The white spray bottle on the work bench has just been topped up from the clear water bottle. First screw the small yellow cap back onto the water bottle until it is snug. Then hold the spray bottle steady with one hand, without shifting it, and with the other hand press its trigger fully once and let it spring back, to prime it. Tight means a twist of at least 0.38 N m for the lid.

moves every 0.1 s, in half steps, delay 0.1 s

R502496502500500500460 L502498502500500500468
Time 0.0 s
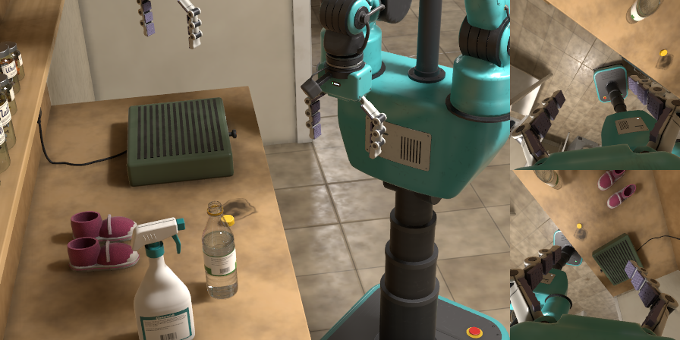C532 R446672652500600500422500562116e532599716 L528696578500600500422500562116e598601652

R506508500500494500460 L496504502498504504500
R510528497500484500460 L486514503495508510500
R520562491500466500460 L470532502491518523500
R529596486500448500460 L450552501486528533500
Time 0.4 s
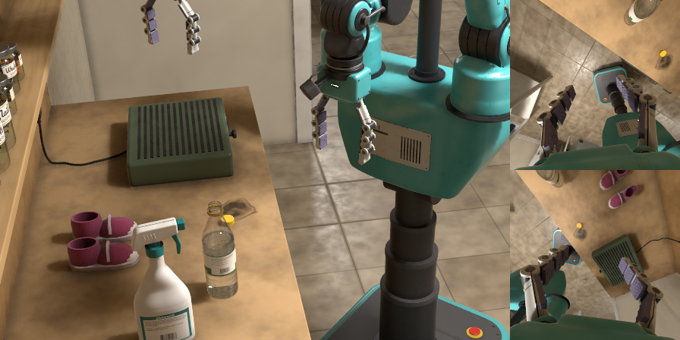C532 R446675652500600500419500558085e532599716 L527698578497600499423499564084e598601652

R537622482500434500482 L438568501482534543500
R541632480500428500500 L432574502478538547500
R543634480500426500500 L430574502479538549500
R543634480500426500500 L430572502479538549500
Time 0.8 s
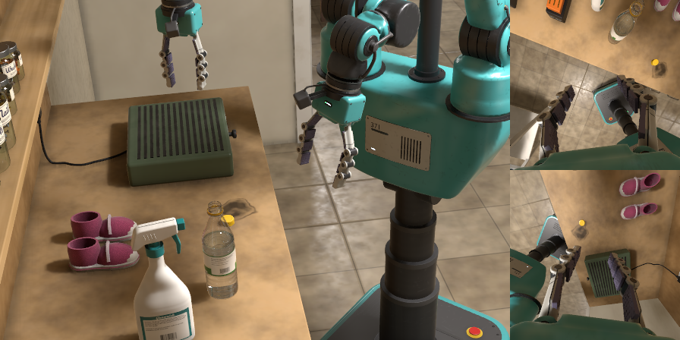C532 R452695649500600500403500524056e531599714 L516709578473596492439489579084e598601651

R543634480500426500500 L430572504478538547500
R543636480500426500500 L430572504478538547500
R541636480500426498500 L430572504478538547500
R539636482500426498500 L430572502479540549500
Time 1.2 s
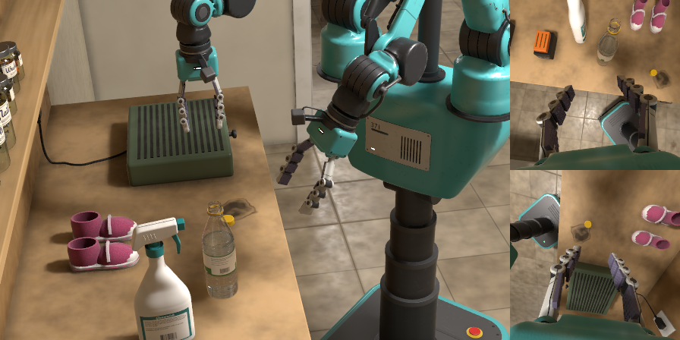C532 R459719645499600500402500481056e525602707 L504722579446583490462486591084e592604644

R535636482500426498500 L432572504481540549500
R533636484500426500500 L432572504480540547500
R527636487500428500500 L434572506480538547500
R524634491500430500500 L434570506480538545500
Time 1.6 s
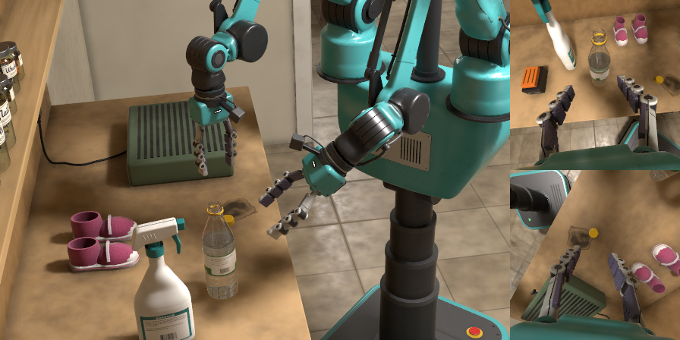C532 R465743642500600500419500441056e515609694 L492735579423564496487490599084e580616629

R516614495500440498500 L444560507482532539500
R510584497500454498500 L460544504488524529500
R506548502500472498500 L478524505493514518500
R504520502 L492508504
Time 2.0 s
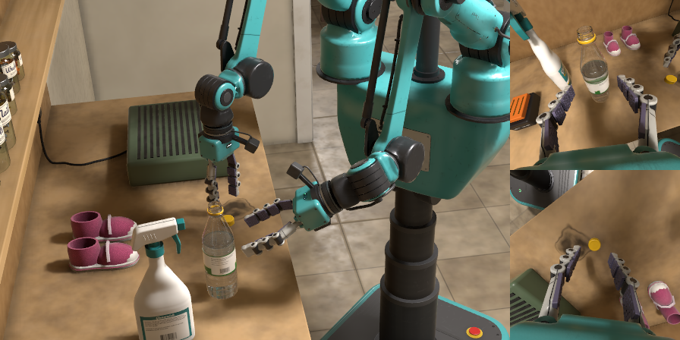C532 R467762640500600500443500418056e505620682 L483745580411546506506499600084e570635615

hold
hold
hold
L500498500
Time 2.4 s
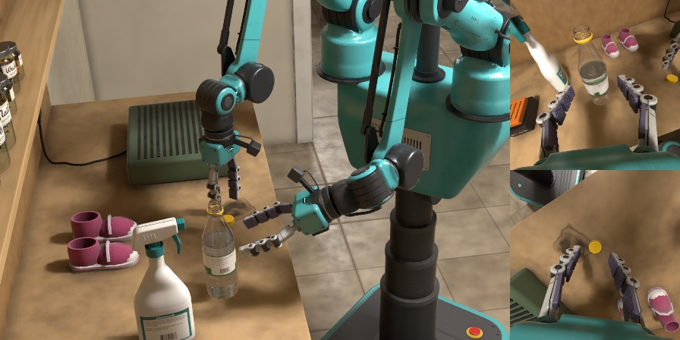C532 R467764641501600500446500416056e504623681 L482746580410544507507500600084e569638613

hold
R502496502
R502494502 L502494502
hold
